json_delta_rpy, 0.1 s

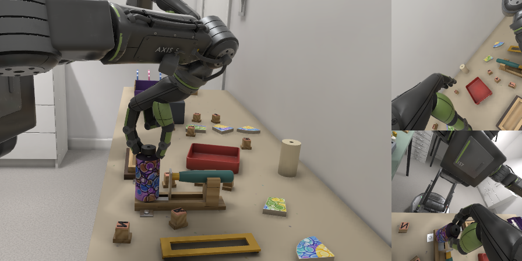R 426 -21 116, 1 -1 -100, -96 28 -1, 32, tips 15 23 124, 24 69 125, 6 71 125, -10 41 58, -22 41 52. L 414 253 261, -1 0 -100, -100 0 1, 96, tips 15 12 123, 21 -106 124, 4 -106 125, -13 -107 122, -28 -104 102. Base. Camera 615 -640 358, -16 94 -30, 98 19 6

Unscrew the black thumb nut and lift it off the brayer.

{"right": {"position": {"x": -0.6, "y": -0.1, "z": -0.6}, "rotation": {"roll": 0.0, "pitch": 0.2, "yaw": -11.8}, "grip": 0.37, "middle": {"middle_x": 1.0, "middle_y": -0.6, "middle_z": 0.0}, "ring": {"ring_x": 0.0, "ring_y": -0.8, "ring_z": 1.9}}}
